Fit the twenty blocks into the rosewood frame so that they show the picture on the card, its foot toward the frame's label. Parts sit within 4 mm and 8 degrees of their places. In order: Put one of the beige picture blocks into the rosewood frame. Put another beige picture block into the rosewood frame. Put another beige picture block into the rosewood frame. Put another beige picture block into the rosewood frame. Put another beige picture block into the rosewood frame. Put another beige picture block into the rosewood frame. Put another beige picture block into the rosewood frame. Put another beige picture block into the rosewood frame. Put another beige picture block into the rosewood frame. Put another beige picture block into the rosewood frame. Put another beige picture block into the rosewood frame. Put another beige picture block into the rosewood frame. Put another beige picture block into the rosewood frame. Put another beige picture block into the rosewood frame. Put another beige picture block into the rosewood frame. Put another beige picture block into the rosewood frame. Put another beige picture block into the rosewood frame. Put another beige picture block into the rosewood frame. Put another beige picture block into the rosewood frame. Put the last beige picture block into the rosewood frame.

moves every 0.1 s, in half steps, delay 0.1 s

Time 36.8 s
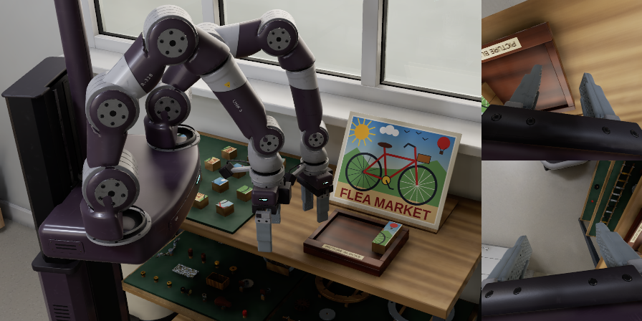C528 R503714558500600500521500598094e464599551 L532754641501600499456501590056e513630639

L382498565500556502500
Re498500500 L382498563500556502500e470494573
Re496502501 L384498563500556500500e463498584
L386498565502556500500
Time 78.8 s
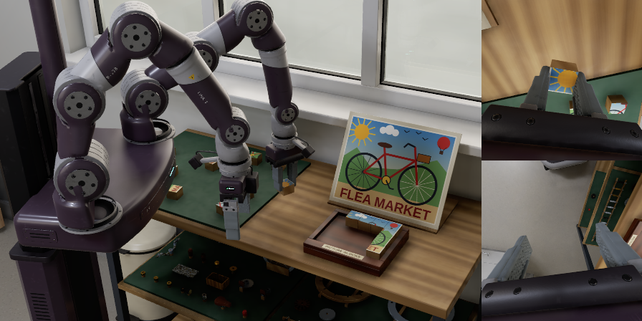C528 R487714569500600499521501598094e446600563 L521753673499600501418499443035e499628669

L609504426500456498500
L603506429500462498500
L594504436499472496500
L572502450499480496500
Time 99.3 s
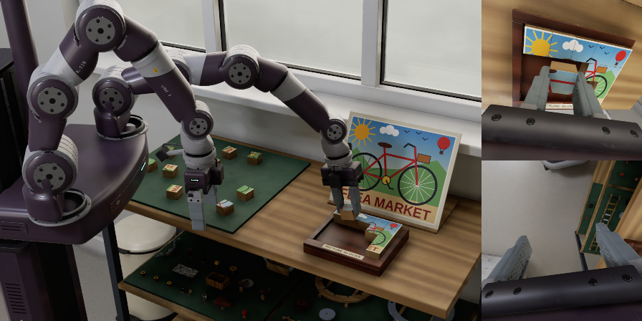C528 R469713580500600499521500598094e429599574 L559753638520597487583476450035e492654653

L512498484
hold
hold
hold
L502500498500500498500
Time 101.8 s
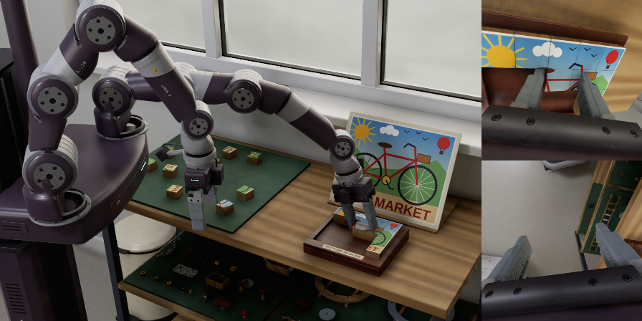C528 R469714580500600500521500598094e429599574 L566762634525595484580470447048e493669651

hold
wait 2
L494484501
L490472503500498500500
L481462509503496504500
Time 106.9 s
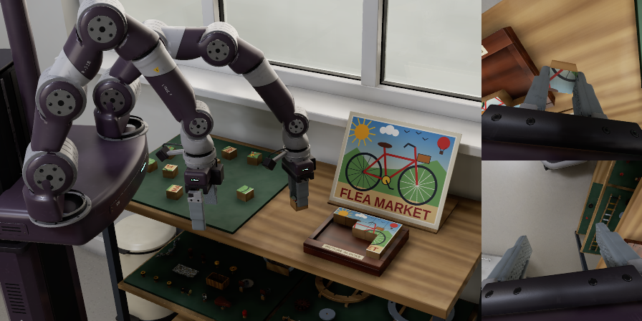C528 R469713580500600499521500598094e430598574 L529752651504600497455505589035e480642656

L608502452473436478500
L578500465479456483500
L546500479488476490500
L521498489493488495500
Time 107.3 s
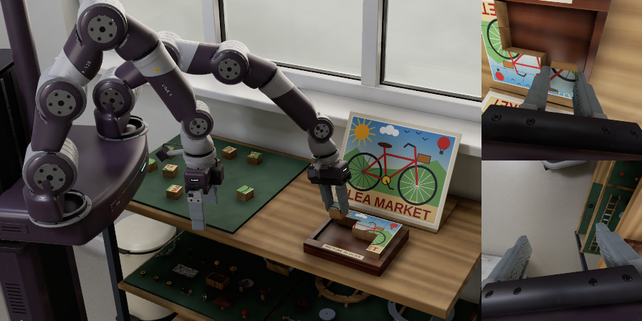C528 R469713580500600499521500598094e429598574 L552753641521597486422526557035e486652654

hold
L500498500500500498500
L498498500
hold
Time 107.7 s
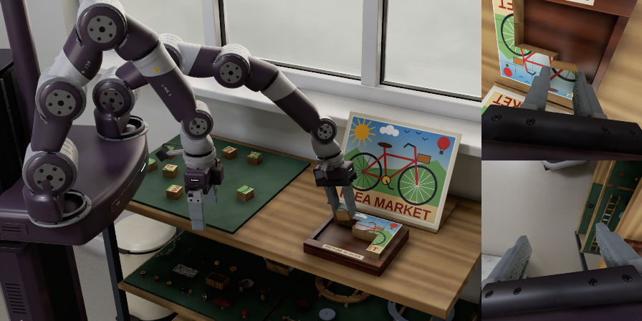C528 R468713580500600500521500598094e429598574 L554753640524596484420529552035e486654654

hold
hold
L496508501
L496518503
L500524502
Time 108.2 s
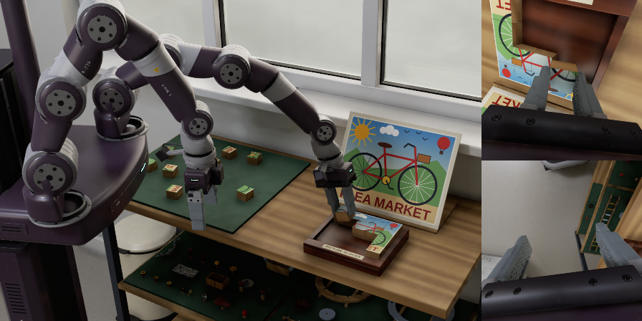C528 R468713580500600500521500598094e430598574 L554754640524596484420529552035e486654654

L502526502
L500526502
L500520502
L498514500
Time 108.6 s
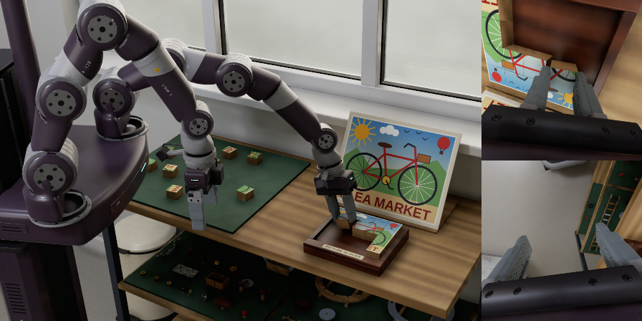C528 R469713580500600500521500598094e430598574 L555760640524596484420529552035e487660654

L498506500500500500513
hold
hold
hold
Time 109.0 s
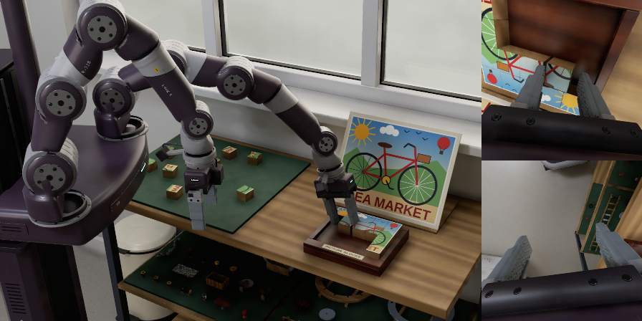C528 R469713580500600500521500598094e430598574 L555762641524596484420529552048e488662654

L500498498
L505498495
L511496490
L511496490
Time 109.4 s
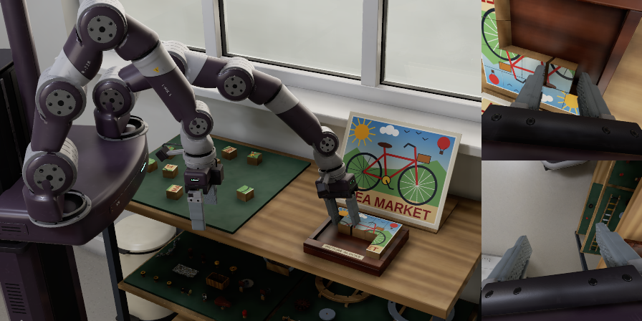C528 R468713580500600500521500598094e430598574 L556762640524596484420529552048e488662654

L509496493
hold
hold
hold
L496486503
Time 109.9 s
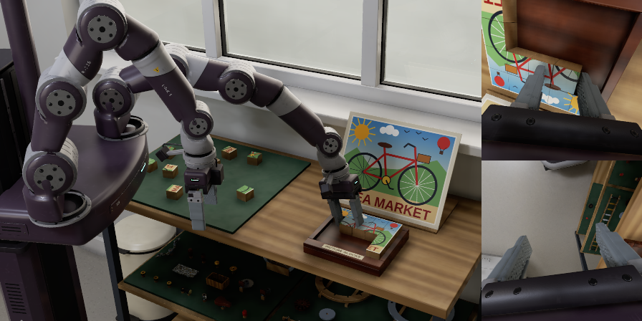C528 R469713580500600500521500598094e430598574 L558762639524596484420529552048e489664653

L491472505
L477462511503498504500
L462460517505494509508
L436474531509490519500
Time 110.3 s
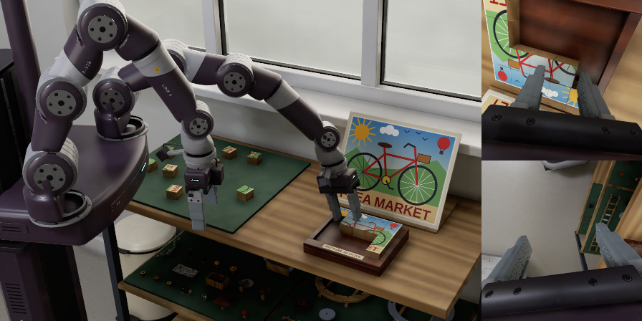C528 R469714580500600500521500598094e430598574 L556757640523596485419528552048e488658654

L408490547512484527500
L389496558514476528500
L378498564514472526500
L376498564509466519500
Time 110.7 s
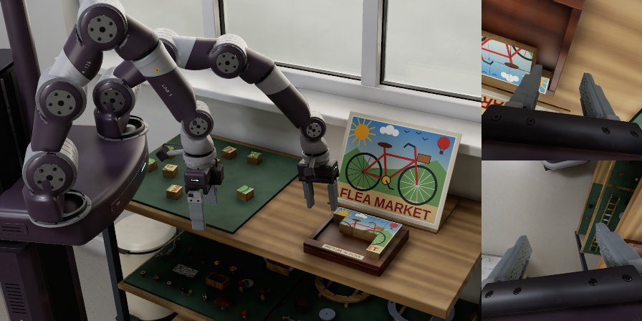C528 R469714580500600500521500598094e430598574 L538754650509599494410510543056e484647656

L377498562506462511500
L379498561503462506500
L381498561503462504500
L381498559503460504500
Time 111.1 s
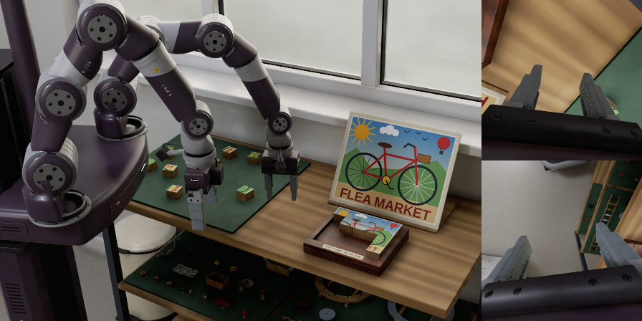C528 R468713580500600500521500598094e430598574 L512754664501600499402501517056e475636663

L381500559501460504500
L379500561500460502500
L381498559502460502500
L381498559500460502500e447486556
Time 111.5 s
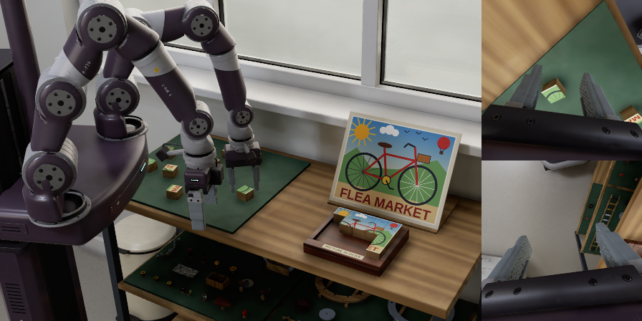C528 R469714580500600500521500598094e430599574 L486754678501600499401501487056e466629673

Re500502500 L381498559500460502500e427492553
Re502500500 L381498559500462502500e409498543
Re502496500 L381500557500462502500e407500541
L381500557502460502500
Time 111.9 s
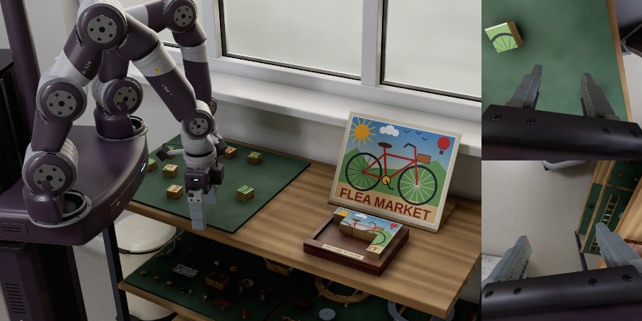C528 R469713580500600500521500598094e430599574 L461754691501600499409500458056e449627684

L381500557502460502500
L383502559500462502500
L387504560498462500500e399510530
Re498502500 L388506564500464500500e393516497
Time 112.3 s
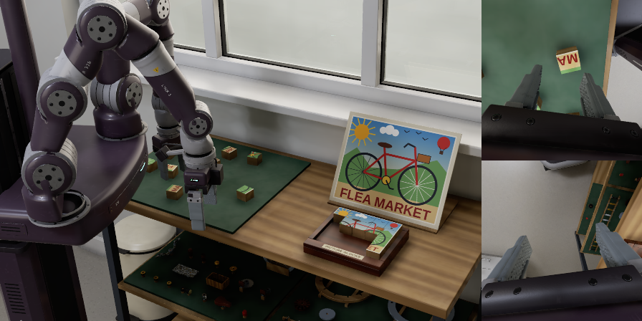C528 R468713580500600500521500598094e430598574 L435755704500600500425500434056e432627699

Re502500500 L390506562502470500500e404520489
L397506555502478500500e422516507
Re500502500 L410508547500484502500e437518513
L434506534501488504500
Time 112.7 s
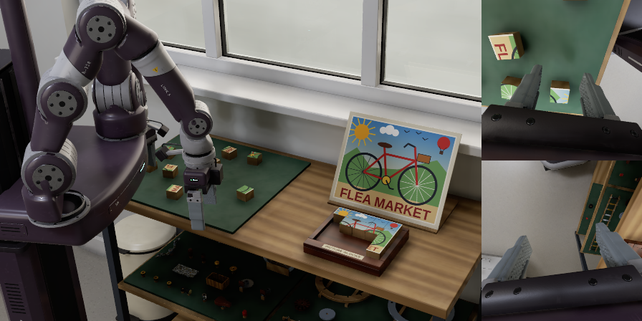C528 R468713580500600500521500598094e430599574 L411757717502600499442500418056e411631702

L460504518
L483500508503498504500
L494498501502498502500
hold
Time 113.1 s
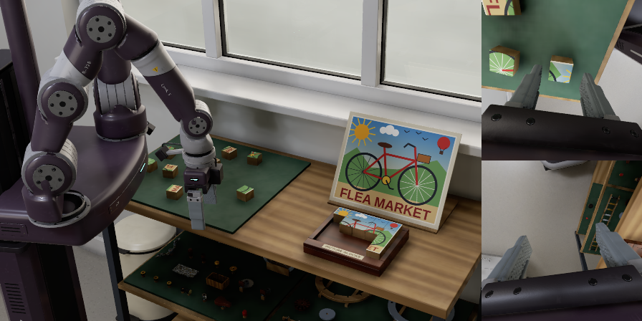C528 R468713580500600499521501598094e430599574 L402758723500600500447500415056e405633703

hold
L498516502
L496532503500498500500
L496536501
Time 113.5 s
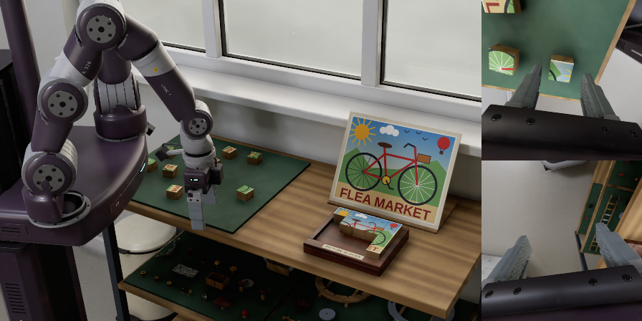C528 R468713580500600500521500598094e430599574 L401759723500600500448500415056e405635704

L496534501500498500494
L498522498
L500506498502500500474
hold
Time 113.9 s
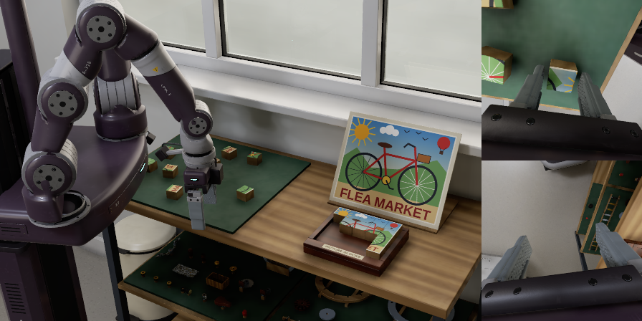C528 R468713580500600499521500598094e430599574 L401767723500600499449499414050e404641708

L500498498
hold
L500496500500500502492
L502486498
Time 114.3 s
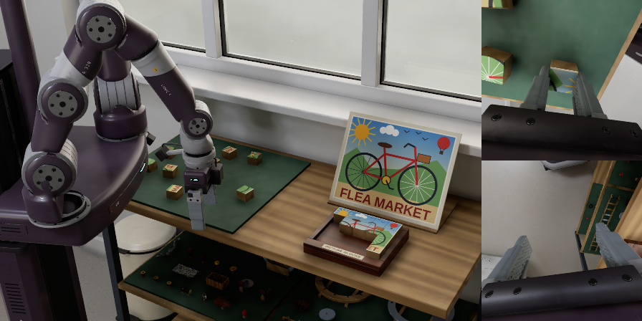C528 R468713580500600499521501598094e430599574 L401767723500600500449500414035e403641707

L509470493500504500500
L527446480500512498500
L550430469500520500500
L578440453498532500500e558444449
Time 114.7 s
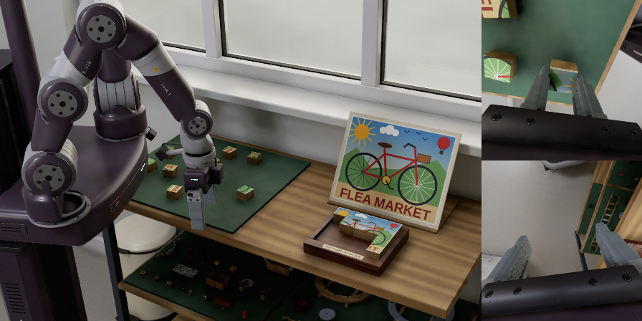C528 R468713580500600499521501598094e430599574 L404760722500600500445500416035e406635704

L601462441498546498500
L610482436498560498500
L614494433498570498500
L614500433497576496500
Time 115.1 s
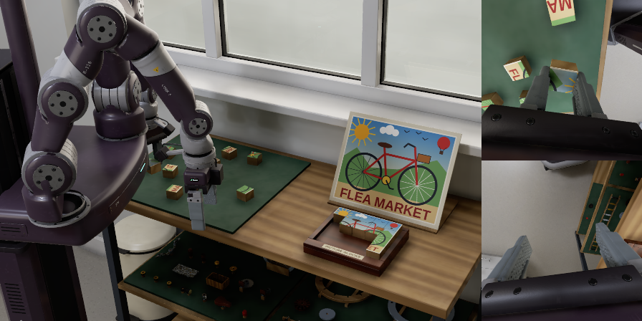C528 R468713580500600499521501598094e430598574 L424751710498600501421499439035e421625694

L614500431497580496500
L614500431498582498500
Re502500500 L614498435498580498500e565508442
L614498433498580498500e561510447
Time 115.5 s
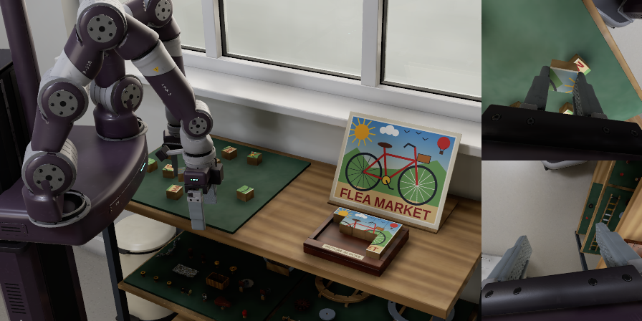C528 R468713580500600499521501598094e430598574 L449751696499600501400499497035e439625685

L614500433498582498500e560514451
Re498504498 L614500433498584498500e554516452
L616498433496584499500
L616498433496582499500
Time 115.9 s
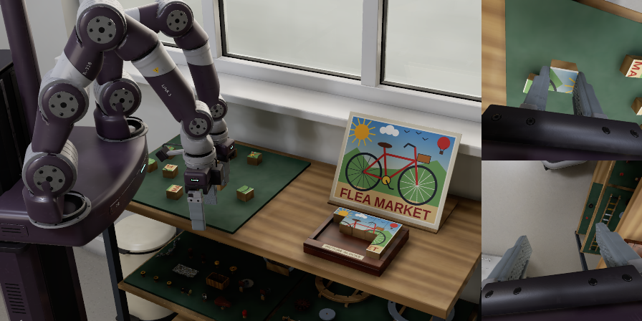C528 R469713580500600499521501598094e429599574 L474751682499600502417498555035e452628673

L614500433496582499500
L616500433496584499500
L616500435497584496500
L616500435501582496500
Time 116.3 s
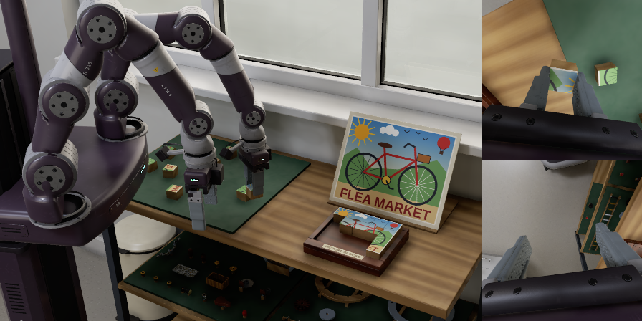C528 R469713580500600499521501598094e430599574 L500751667498600501465499594035e465633664

L614502435505580495500
L616504437515574492500
L617504441523566489500
L608504446528552486500
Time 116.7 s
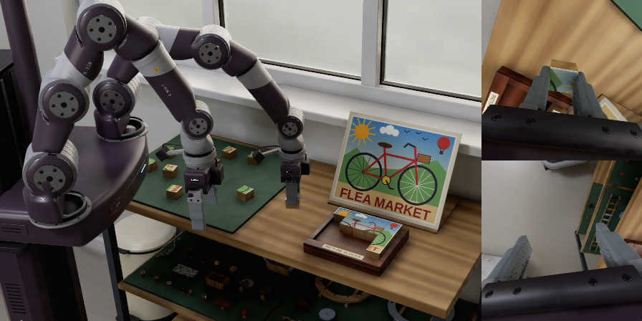C528 R469713580500600499521501598094e429599574 L525752653502600507524493597035e476644654

L595504454528538486500
L564502469521524489500
L538500483513514494500
L515498492
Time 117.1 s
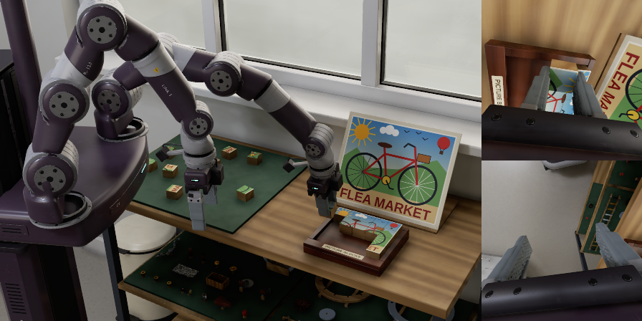C528 R469714580500600500521500598094e429599574 L545753644514596523550473582035e482656644

L502498498502502498500
hold
hold
L500508500
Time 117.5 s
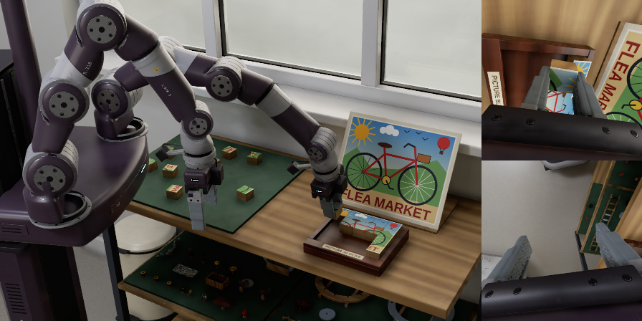C528 R468713580500600500521500598094e429599574 L547753643516595525552470580035e483657642

L504518499
L506522499498502500500
L504520497
L502516498500500498500
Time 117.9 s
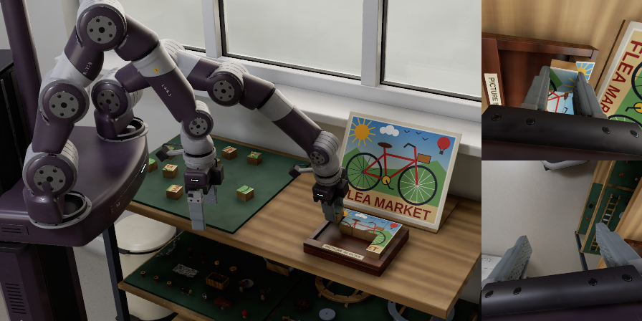C528 R469713580500600500521500598094e429599574 L548756643516596525552471580035e484661642

L500512500
L500514500
L500516500
L500512500
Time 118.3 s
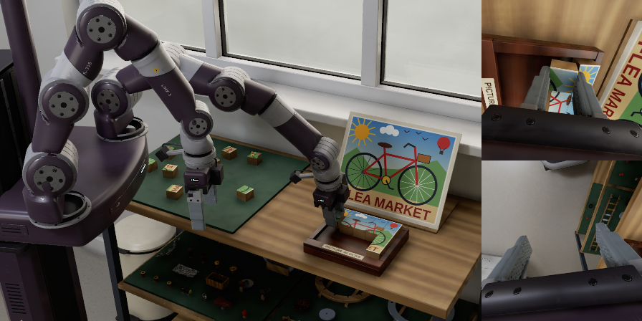C528 R468713580500600500521500598094e429599574 L548760643516596525552471580035e485664642

L500506498500500500513
hold
hold
hold
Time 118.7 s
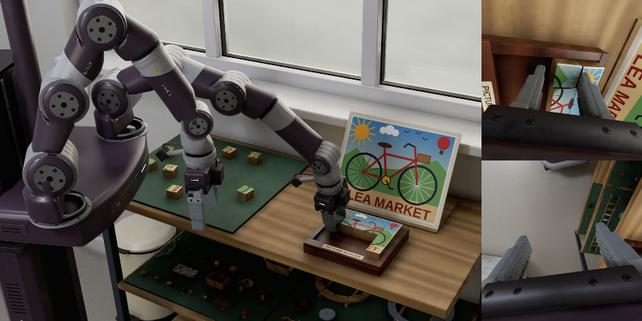C528 R469714580500600500521500598094e429599574 L549762642516596525552471580048e485666642

L498498502
L501498508
L506496513
L506496513
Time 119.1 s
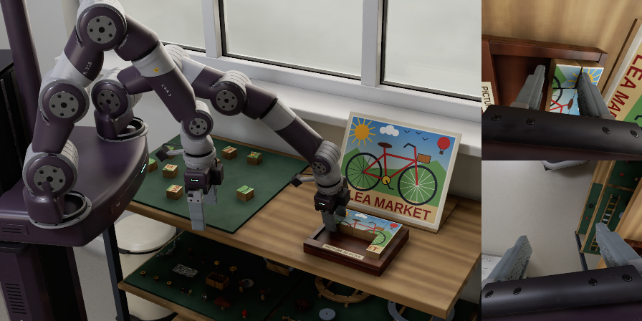C528 R468713580500600500521500598094e429599574 L549762643516596525552471580048e485666642

L503498510
hold
L500498502
hold
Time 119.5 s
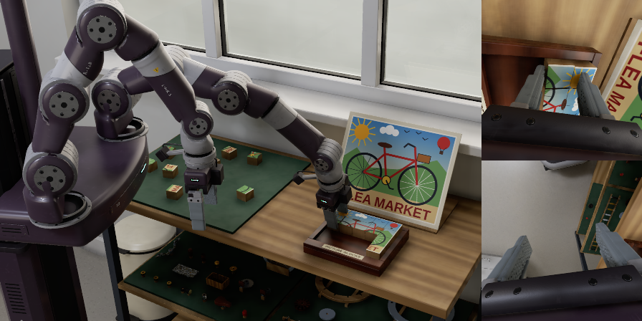C528 R469713580500600500521500598094e429599574 L550762645516596524552471580048e486667644

hold
L495484497
L493472495
L484464502496498503500
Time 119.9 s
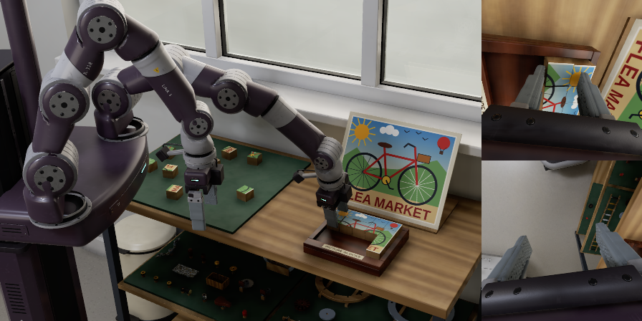C528 R469714580500600500521500598094e429599574 L550760645516596525552471580048e485666644

L473460512491496505508
L451472527481490509500
L429488542474484514500
L407498558474478516500
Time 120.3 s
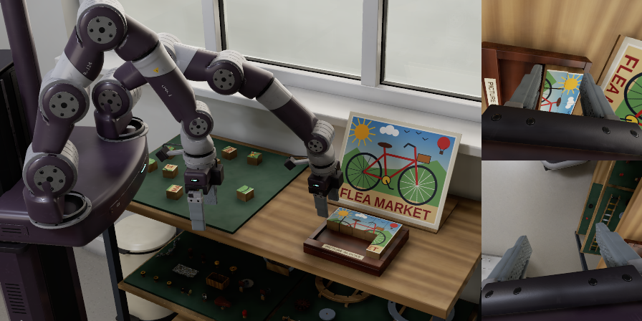C528 R468714580500600500521500598094e429599574 L543754649511598515549481585056e483655647

L394500567476474514500
L389498572483468508500
L387496574491464505500
L388498576497464505500
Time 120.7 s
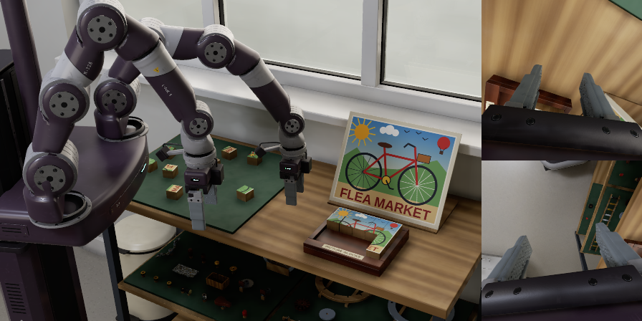C528 R469713580500600500521500598094e429599574 L520754664502600501530498595056e477643660

L390498576499464504500
L390498576500464502500
L390498576500464502500e448476550
L390498576500464502500e444482550
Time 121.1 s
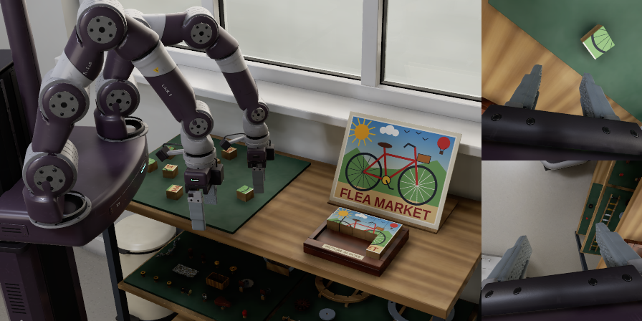C528 R469714580500600500521500598094e430599574 L497754681501600500504500600056e466635672

L390500576502462502500
L390500576503462504500
L390498576501464504500
L390498576500464502500
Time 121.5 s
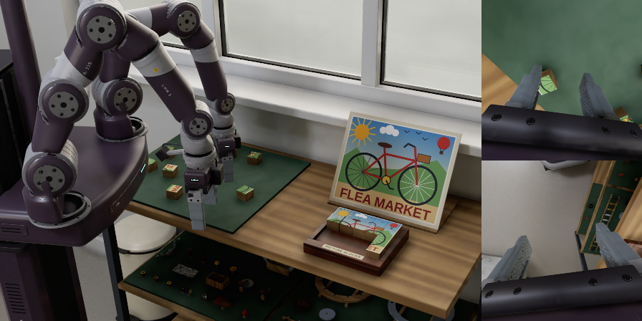C528 R468713580500600500521500598094e430599574 L474754698501600499476501597056e454631684

L392500576502464502500
L392498576502462502500
L390500576503464504500
L390502576503464504500
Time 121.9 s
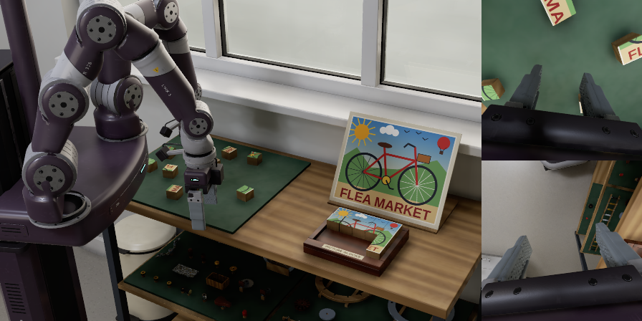C528 R468713580500600500521500598094e430599574 L450754715501600499451502587056e440630696

L392504576503464504500
L394508576502468502500
Re500500502 L397512573502472502500e432524536
L408512563501478504500e444524530
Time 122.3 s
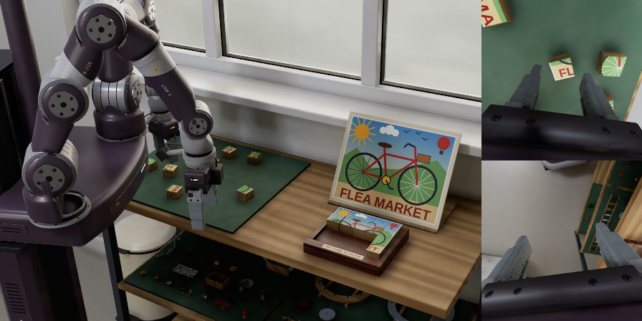C528 R468713580500600500521500598094e430599574 L427756733502600499431502572056e424632707

Re500502500 L426508551501482504500e457522524
L450504533503488504500
L472502518503494504500
L489502508
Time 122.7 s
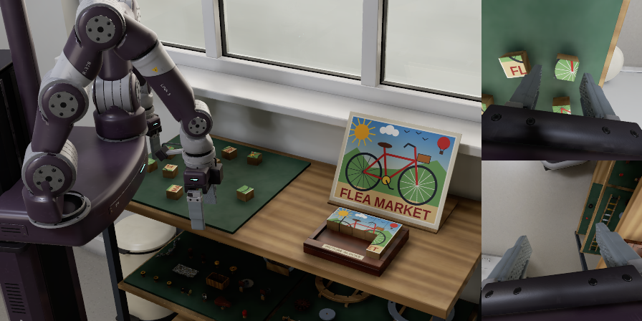C528 R468713580500600499521500598094e429599574 L414757742501600500423501564056e414636712

hold
L498498498
hold
hold
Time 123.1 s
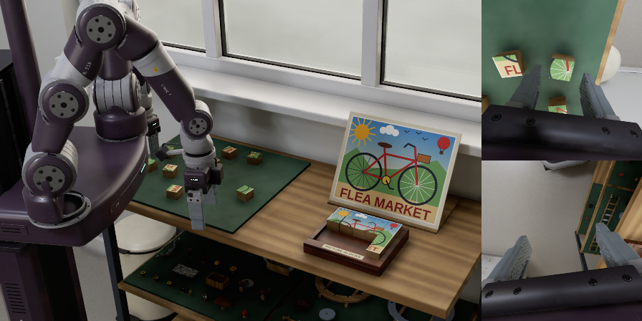C528 R468713580500600499521501598094e429599574 L413758743500600500423500563056e413637713

hold
hold
L502498498
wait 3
L500516498
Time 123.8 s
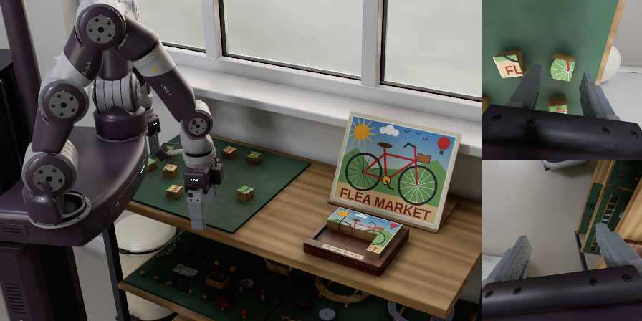C528 R468713580500600499521501598094e429599574 L413758743500600500423500563056e413637713

L500532498
L500538500
L500534500500500500494
L500520498
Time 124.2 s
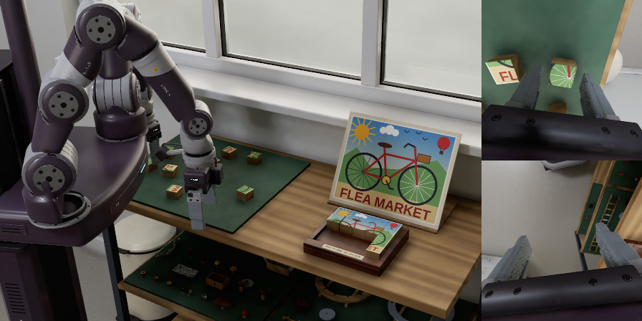C528 R468713580500600499521500598094e429599574 L413764743500600500423500563056e413642716

L500506498502500500479
hold
hold
hold
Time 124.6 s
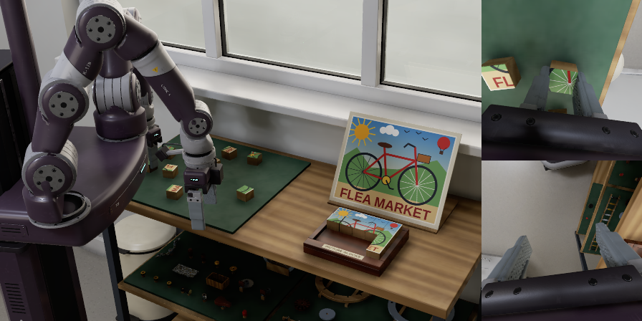C528 R468713580500600499521500598094e429599574 L413767743500600500423500563035e413644717

L500496500500500500492
L502486498
L505470493500504500500
L520446481500510498500
L540428466500516498500
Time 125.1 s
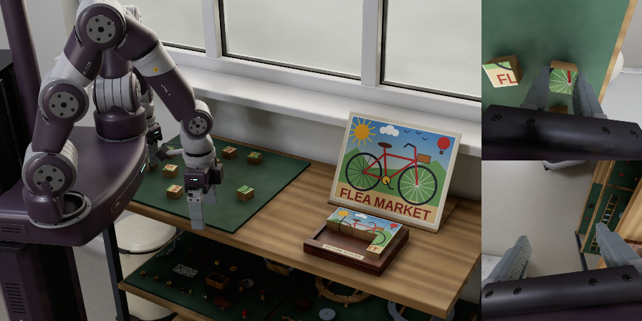C528 R468713580500600499521501598094e429599574 L414764742500600500423500564035e414642715

L565438446500526500500
L585462429498536500500
L596482422498546498500
L600494419498556498500
